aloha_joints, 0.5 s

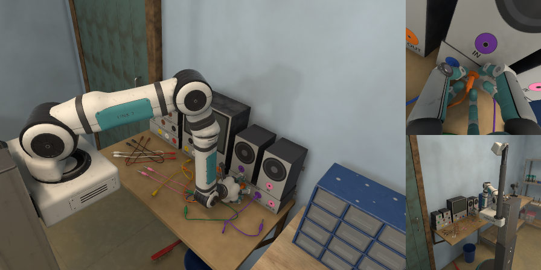R joints 31 70 105 -32 -61 111, 649 -214 59, 91 0 -42, -14 -95 -28, 41, tips 0 -28 147, 27 -9 147, 17 23 147, -17 23 147, -28 -9 147. Torso joints 894. Base. Camera -96 -623 853, 63 55 -55, 69 -72 7
[0.535, 1.220, 1.835, -0.553, -1.060, 1.935, 0.26, 0.000, -0.028, 0.147, 0.027, -0.009, 0.147, 0.017, 0.023, 0.147, -0.017, 0.023, 0.147, -0.028, -0.009, 0.147, 0.894, 0.000, 0.000, 0.000]

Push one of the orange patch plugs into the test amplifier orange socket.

[0.533, 1.252, 1.808, -0.550, -1.065, 1.931, 0.13, 0.000, -0.021, 0.144, 0.018, -0.006, 0.143, 0.011, 0.015, 0.143, -0.011, 0.016, 0.143, -0.018, -0.006, 0.143, 0.894, 0.000, 0.000, 0.000]
